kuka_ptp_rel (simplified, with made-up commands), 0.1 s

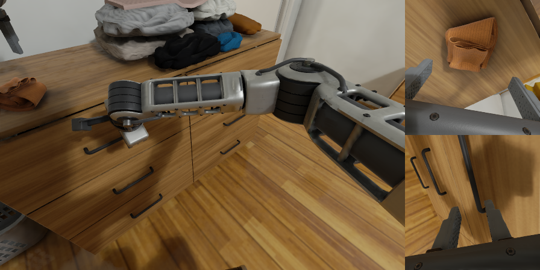R joints 84 3 -93 85 -129 65 -28, 510 131 181, 53 30 -79, 69 39 61, 35. L joints 110 27 -102 31 90 -100 68, 604 382 364, 8 19 -98, -92 39 0, 110. Torso joints 221. Base. Camera 120 -14 524, 70 -12 -70, -17 -98 0

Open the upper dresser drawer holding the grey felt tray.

R: PTP_REL {A1 -0.23, A2 -0.68, A3 -0.12, A4 -1.16, A5 -0.06, A6 -0.54, A7 -0.44}
L: PTP_REL {A1 -0.02, A2 0.00, A3 0.01, A4 -0.06, A5 0.00, A6 0.01, A7 -0.05}
